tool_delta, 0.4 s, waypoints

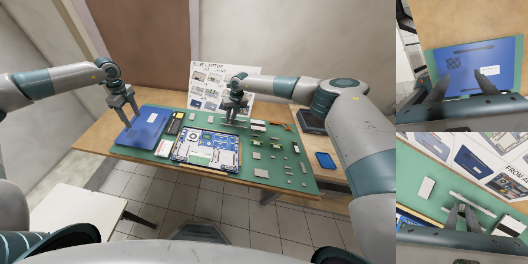R 194 572 577, 0 100 0, 99 0 15, 21. L -339 481 499, 0 100 0, 22 0 98, 76. Base. Camera 599, 0 76 65, 100 0 0

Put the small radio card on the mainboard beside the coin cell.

R495492456500500529497 L500500500 B500499500
